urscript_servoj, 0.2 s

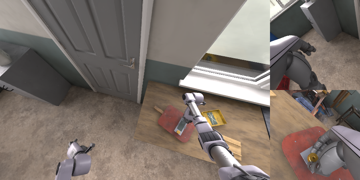R joints 11 27 59 35 -109 -168, 284 -490 67, 0 -1 -100, -90 44 0, 18, tips 15 30 124, 22 63 125, 5 62 125, -12 43 56, -28 40 51. L joints -32 26 130 164 75 -107, 294 325 179, 13 2 -99, -61 -79 -9, 96, tips 15 12 123, 26 -105 124, 5 -106 125, -16 -106 122, -40 -102 103. Torso joints 659. Base. Head -15 63. Camera 221 -16 952, 44 -12 -89, -26 -97 0
servoj([0.1850, 0.4677, 1.0324, 0.6088, -1.9076, -2.9283]) # right
rq_move(209) # right
set_thumb([0.015, 0.030, 0.124]) # right
set_index([0.022, 0.063, 0.125]) # right
set_middle([0.005, 0.062, 0.125]) # right
set_ring([-0.012, 0.043, 0.056]) # right
set_little([-0.028, 0.040, 0.051]) # right
servoj([-0.5528, 0.4521, 2.2620, 2.8600, 1.3160, -1.8641]) # left
rq_move(0) # left
set_thumb([0.015, 0.012, 0.123]) # left
set_index([0.026, -0.105, 0.124]) # left
set_middle([0.005, -0.106, 0.125]) # left
set_ring([-0.016, -0.106, 0.122]) # left
set_little([-0.040, -0.102, 0.103]) # left
set_torso([0.659])
set_base([0.000, 0.000, 0.0000])
set_head([-0.2606, 1.0986])

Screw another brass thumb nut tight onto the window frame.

rq_move(248) # right
set_thumb([0.017, 0.050, 0.117]) # right
set_index([0.021, 0.052, 0.121]) # right
set_middle([0.005, 0.052, 0.120]) # right
set_ring([-0.012, 0.042, 0.057]) # right
set_little([-0.027, 0.040, 0.051]) # right
set_base([0.000, 0.000, 0.0004])
